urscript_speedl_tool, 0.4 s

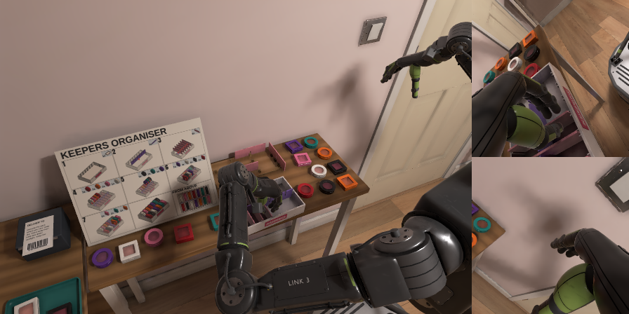R 540 543 909, 0 100 0, -54 0 84, 96, tips 15 -12 123, 21 106 124, 4 106 125, -13 107 122, -28 104 102. L 96 785 593, 2 100 5, -91 4 -41, 11, tips 15 -34 124, 24 -59 125, 6 -60 125, -10 -41 62, -21 -39 56. Base. Camera 1621, 0 69 73, 100 1 0

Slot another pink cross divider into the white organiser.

speedl(in_tool([0.000, 0.000, 0.000, 0.00, 0.00, 0.00]), a=5) # right
rq_move(0) # right
set_thumb([0.000, 0.000, 0.000]) # right
set_index([0.000, 0.000, 0.000]) # right
set_middle([0.000, 0.000, 0.000]) # right
set_ring([0.000, 0.000, 0.000]) # right
set_little([0.000, 0.000, 0.000]) # right
speedl(in_tool([-0.066, 0.000, -0.049, 0.02, -0.05, -0.45]), a=5) # left
rq_move(229) # left
set_thumb([0.001, -0.003, 0.000]) # left
set_index([0.000, 0.000, 0.000]) # left
set_middle([0.000, 0.003, 0.000]) # left
set_ring([0.000, 0.000, 0.002]) # left
set_little([-0.001, -0.001, 0.004]) # left
set_base([0.000, 0.000, 0.000])
